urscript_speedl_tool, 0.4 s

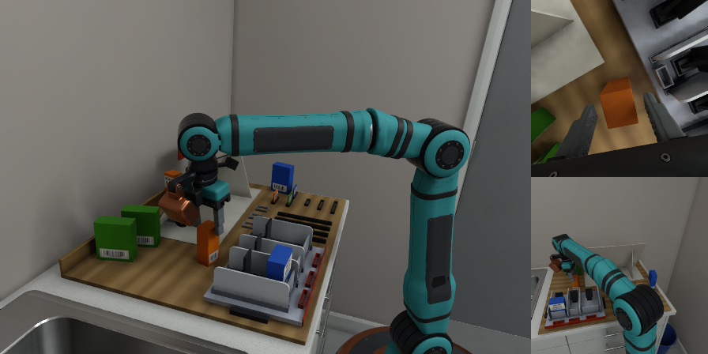R -107 442 811, 8 99 13, 85 0 -52, 58. Base. Camera 554, 2 36 93, 100 -6 0

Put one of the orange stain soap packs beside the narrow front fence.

speedl(in_tool([-0.003, 0.001, 0.021, 0.00, 0.00, -0.01]), a=5)
rq_move(159)
set_base([0.000, 0.000, 0.000])
